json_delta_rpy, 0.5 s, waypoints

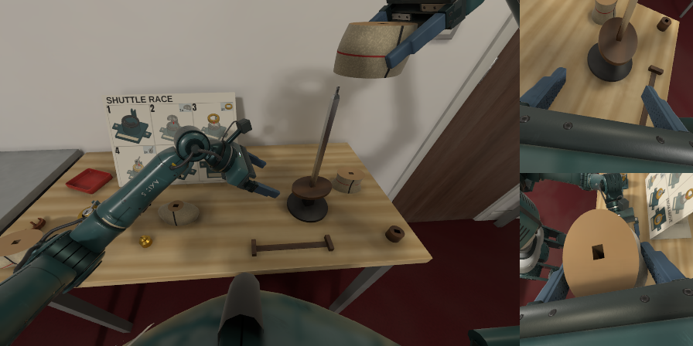R 464 -213 425, -15 75 -64, 98 19 -1, 89. L 472 -49 143, 15 -75 -64, -98 -20 0, 105. Base. Head -4 42. Camera 113 -6 486, 74 -5 -67, -7 -100 0

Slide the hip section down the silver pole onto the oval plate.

{"right": {"position": {"x": 21.3, "y": 34.2, "z": -21.7}, "rotation": {"roll": 0.1, "pitch": -0.1, "yaw": -0.1}, "grip": 0.72}, "left": {"position": {"x": -0.3, "y": 0.2, "z": 0.2}, "rotation": {"roll": 0.1, "pitch": 0.0, "yaw": 0.0}}, "base": {"forward": -0.1, "left": 0.0, "turn_left": 0.0}}
